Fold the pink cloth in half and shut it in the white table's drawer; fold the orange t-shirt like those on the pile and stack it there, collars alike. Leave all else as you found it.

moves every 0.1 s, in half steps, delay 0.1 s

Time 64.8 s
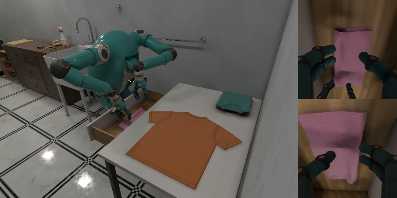C530 R454672496524595519418510556041t500470646i512528646m488528647e393568455 L481654529500600500583500445040t500529645i512472646m488472647e536596579

R527488499500502474500 L549452520
R527490496499504473500 L546458522500498500500
R526490494497504474500 L544464523
R521488494497504474500 L544466526
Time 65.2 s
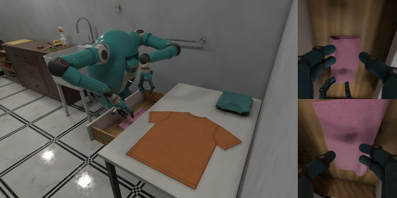C530 R460669496542589518422526557041t500470646i512528646m488528647e391566456 L491644534499600499584500445040t500529645i512472646m488472647e544590586

R517486492497504474500 L545468531503498500500
R515486490496504475500 L545470533
R515484490494504474500 L547472537500498500500
R514484492494504474500 L548472538e531474555
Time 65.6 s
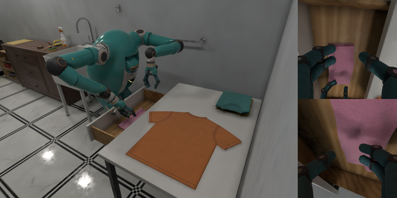C530 R463666494558580515429540558041t500470646i512528646m488528647e388565457 L501638541499600500584501446040t500529645i512472646m488472647e550585594

R512484493494504474500 L549474543500498500500
R512482493494506474500e490508503 L551476544502498499500
R512482493494504474500 L550480547502496499500
R512482493494504474500 L549482548
